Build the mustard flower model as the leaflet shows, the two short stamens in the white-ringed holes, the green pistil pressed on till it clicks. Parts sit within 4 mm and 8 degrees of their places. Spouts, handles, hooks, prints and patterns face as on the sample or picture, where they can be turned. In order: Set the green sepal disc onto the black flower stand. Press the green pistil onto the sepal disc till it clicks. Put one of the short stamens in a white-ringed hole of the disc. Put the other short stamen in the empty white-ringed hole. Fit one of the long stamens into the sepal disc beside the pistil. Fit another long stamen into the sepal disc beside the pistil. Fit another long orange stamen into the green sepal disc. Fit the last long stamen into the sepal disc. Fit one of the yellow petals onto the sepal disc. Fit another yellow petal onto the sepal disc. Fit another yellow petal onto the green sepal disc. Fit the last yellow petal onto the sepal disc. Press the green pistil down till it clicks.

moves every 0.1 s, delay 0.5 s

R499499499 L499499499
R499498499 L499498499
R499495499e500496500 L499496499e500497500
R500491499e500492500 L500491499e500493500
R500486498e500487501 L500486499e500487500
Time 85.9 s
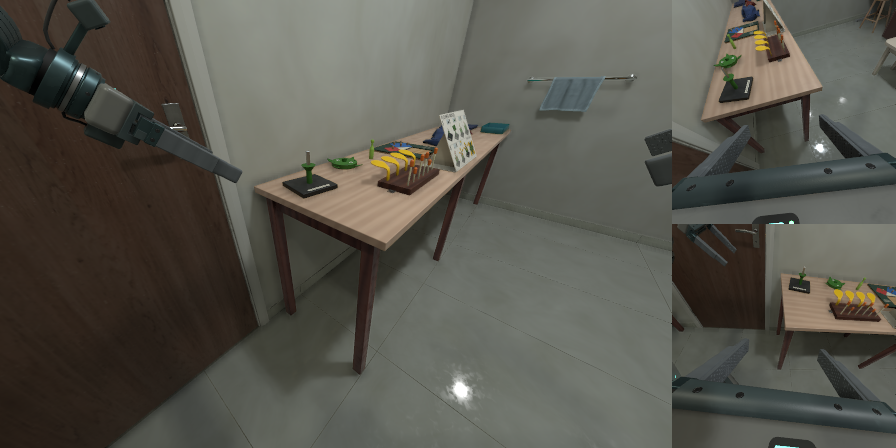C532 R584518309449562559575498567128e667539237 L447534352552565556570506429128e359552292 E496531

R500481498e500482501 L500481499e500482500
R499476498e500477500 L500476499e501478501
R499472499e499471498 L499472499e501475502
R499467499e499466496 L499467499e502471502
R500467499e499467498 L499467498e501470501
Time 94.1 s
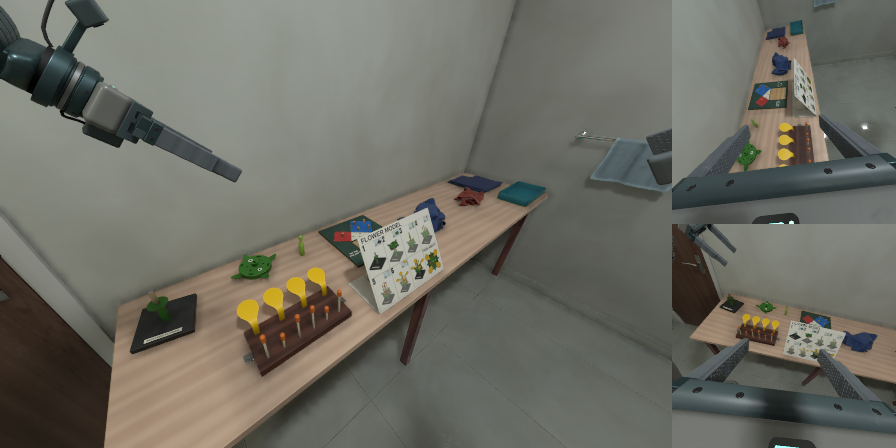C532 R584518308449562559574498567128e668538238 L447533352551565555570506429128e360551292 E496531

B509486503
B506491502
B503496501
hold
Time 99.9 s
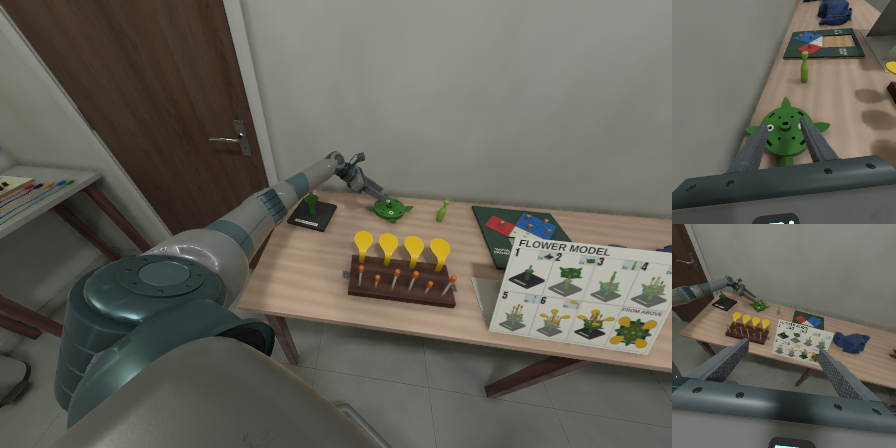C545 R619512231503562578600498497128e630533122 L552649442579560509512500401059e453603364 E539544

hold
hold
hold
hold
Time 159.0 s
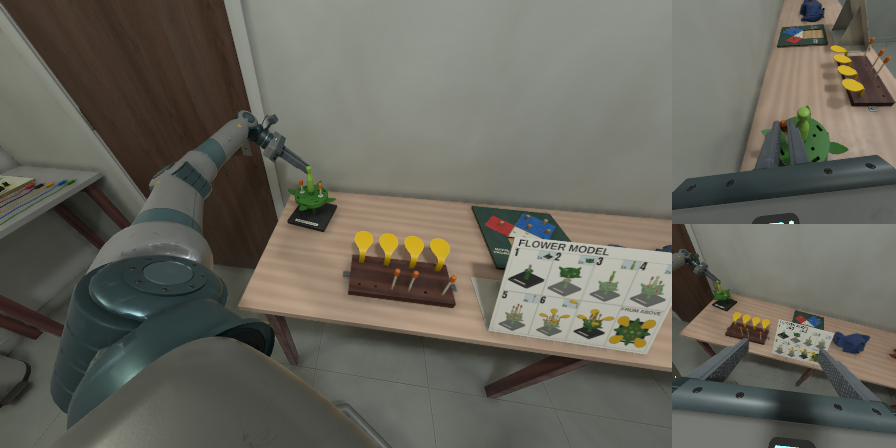C545 R619513231503562578600498497128e630533123 L474618444576565501503498400012e408580359 E539544

L499501499501500501511
L499500499
hold
L498496499
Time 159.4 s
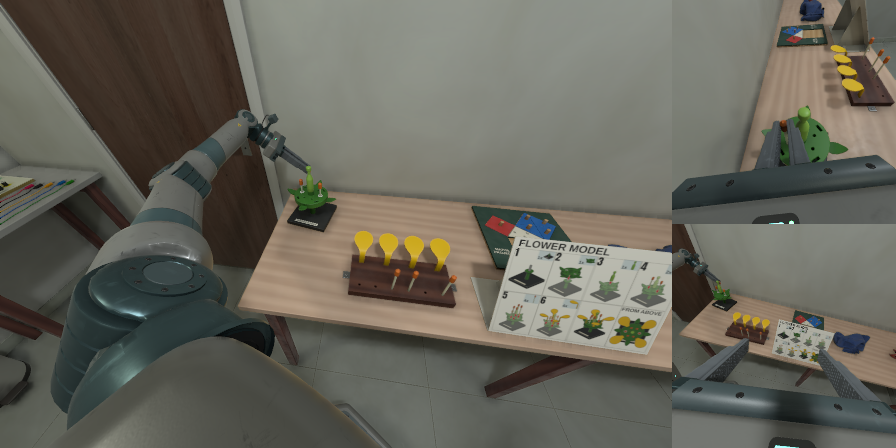C545 R619512231503562578600498497128e630533123 L474618443575566501503498400012e408580359 E539544

L493492499
L488485498
L487472496
L491462490500500502500
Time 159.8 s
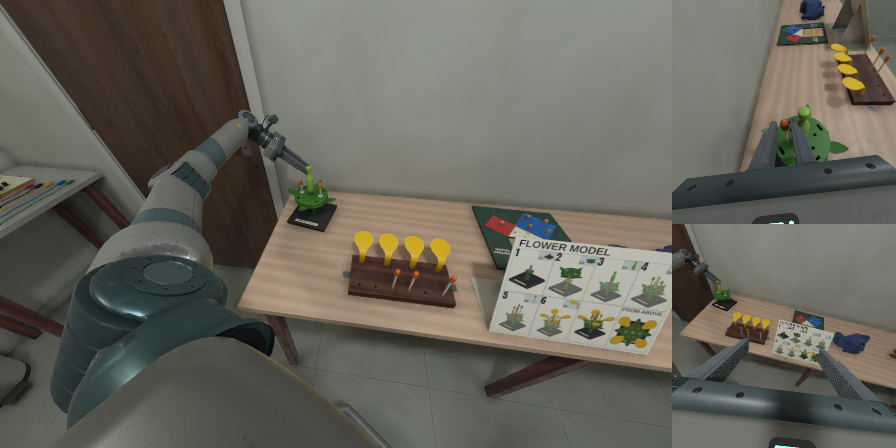C545 R619512231503562578600498497128e630533122 L474618443575566501503498400023e407580359 E539544

L505462476500500504500
L521470461500500507500
L534480449500500509500
L540486443500500510500
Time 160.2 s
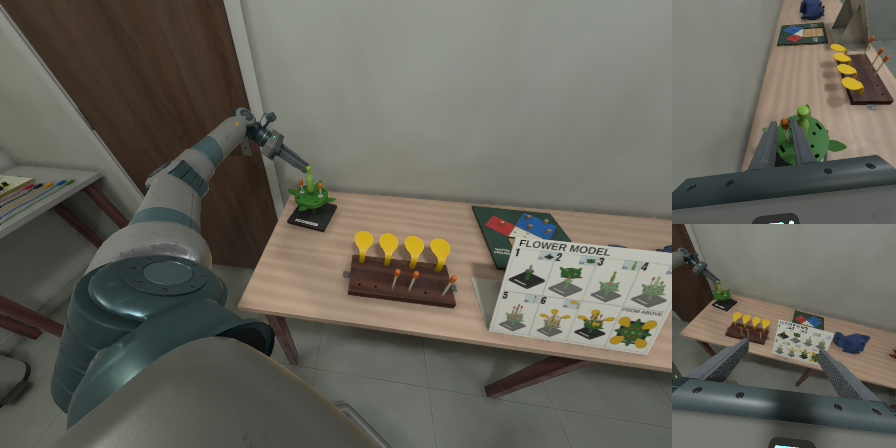C545 R619512231503562578600498497128e630533122 L471615443575566502503499400023e406578358 E539544

L542489441499500510500
L542490440499500510500
L542492440499501510500
L542494441500501510500
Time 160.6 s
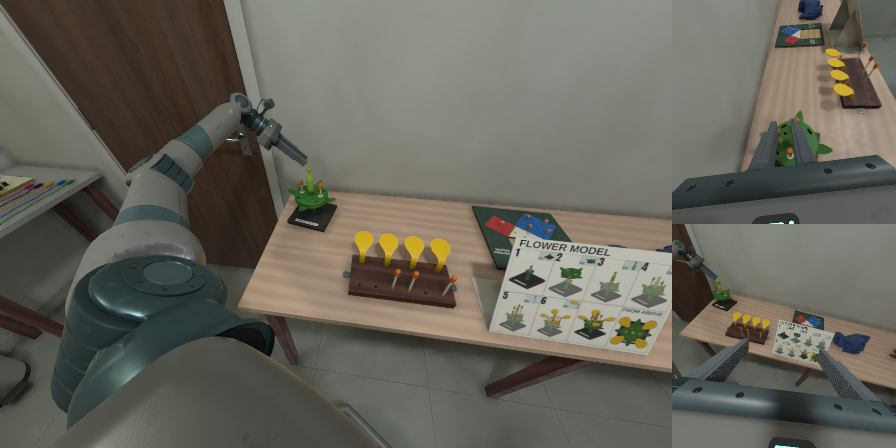C545 R619512231503562578600498497128e630533122 L474605436571570502504499400023e400574356 E539544

L543497441500501510500
L543500441500500510500
L542504441499500510500
L541507442499500510500
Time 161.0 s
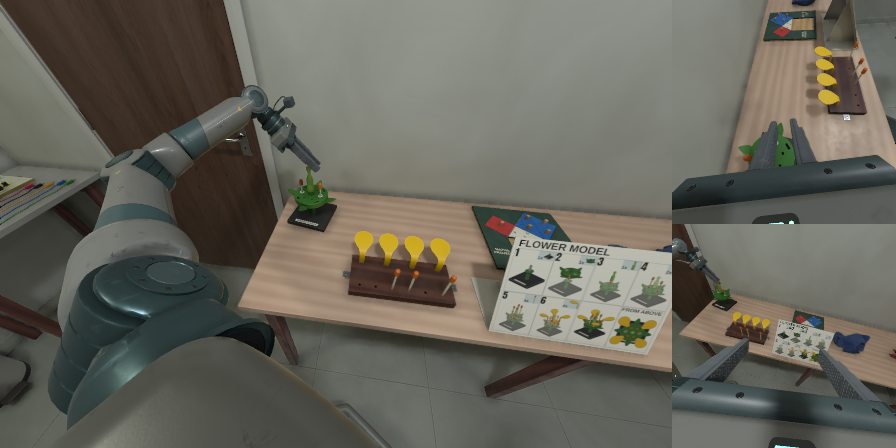C545 R619512231503562578600498497128e630533122 L488602416561579502504499400023e393569352 E539544

L540511442499500510500
L540515443500501510500
L540519444500501510500
L539521445500501510500
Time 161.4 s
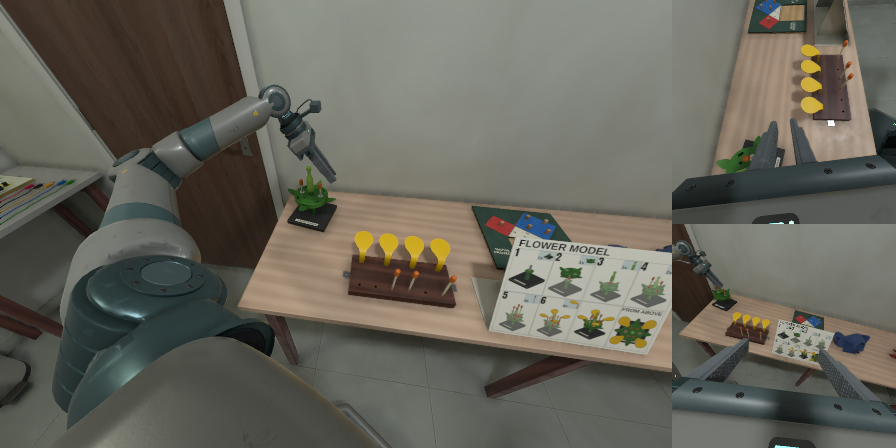C545 R619512231504562578600498497128e630533123 L500601400553585502504500400023e396570354 E539544

L539525445500500510500e555519519
L538526446500500510500
L538528446500500510500
L537529447500500509500
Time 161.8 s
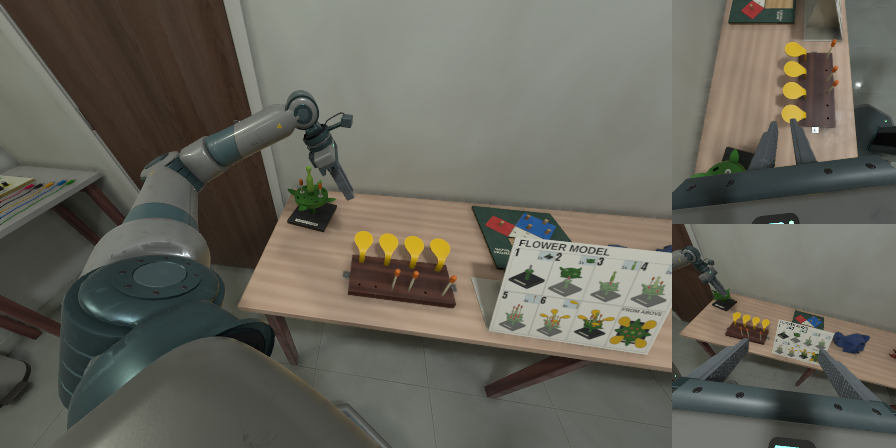C545 R619512231504562578600498497128e630533123 L513605383543590502504500400023e406574359 E539544

L537530447499500509500
L536530448499500509500e567515506
L534533453500500509500e561509505
L529535460500500507500
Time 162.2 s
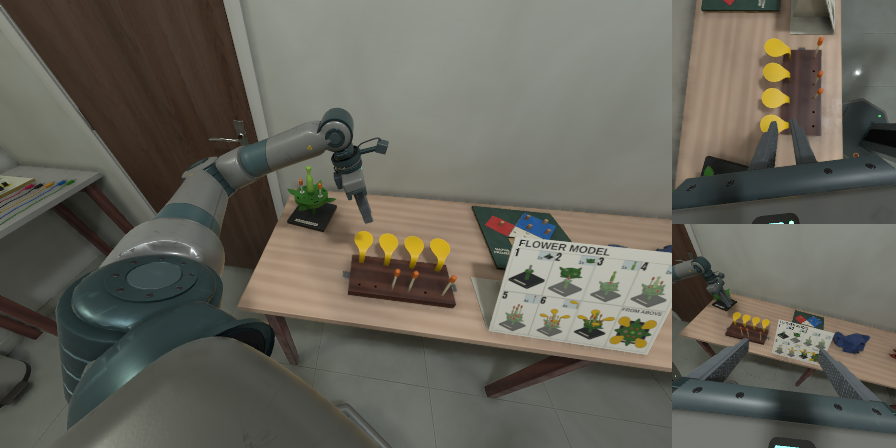C545 R619513231504562578600498497128e630533123 L526613366533594502504500400023e422580366 E539544

L522534472500500505500
L513530483
L506520493
L502511498
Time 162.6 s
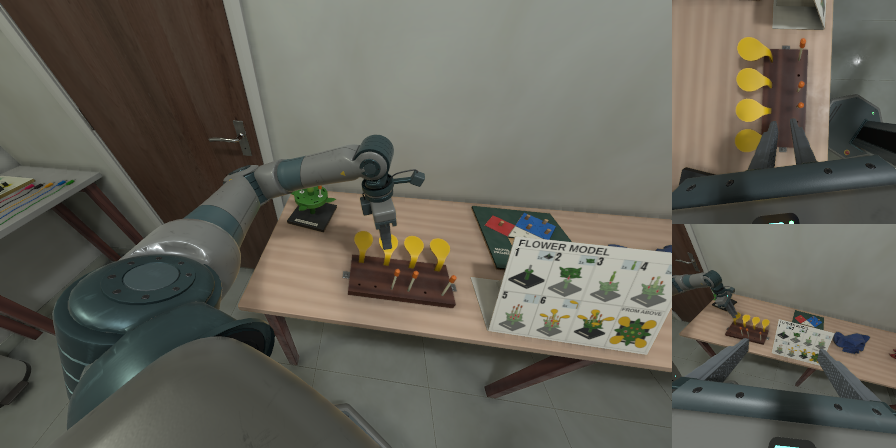C545 R619513231503562578600498497128e629533122 L539624348522598501504500400023e448588370 E539544

hold
hold
hold
hold
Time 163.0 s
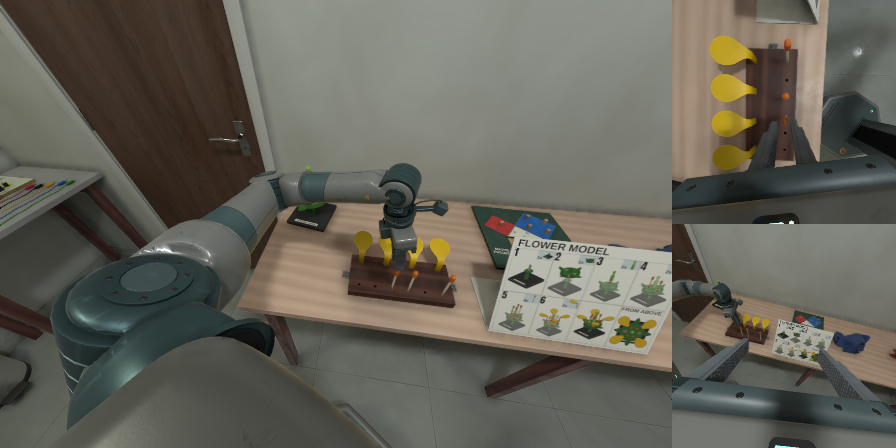C545 R619513231503562578600498497128e629533123 L545634341517599501504500400023e457591369 E539544

hold
hold
hold
hold
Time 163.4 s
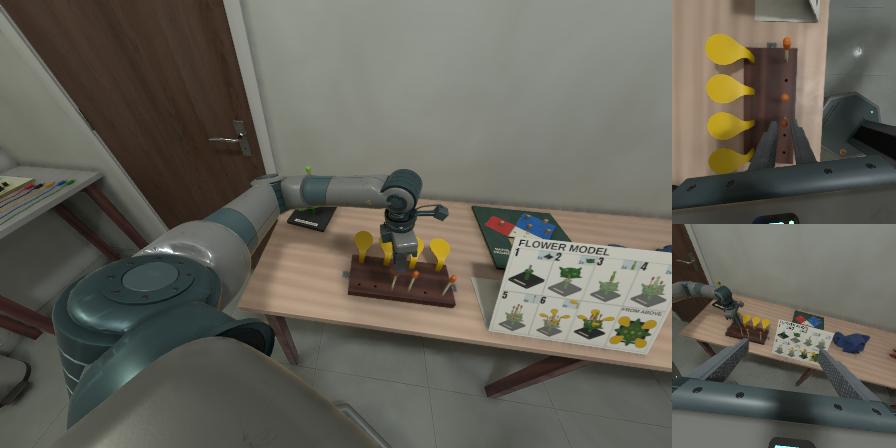C545 R619513231503562578600498497128e629533123 L546636341517599501504500400023e458592368 E539544

L497499500
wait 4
L500507500500500500505
L502514500
L503521500
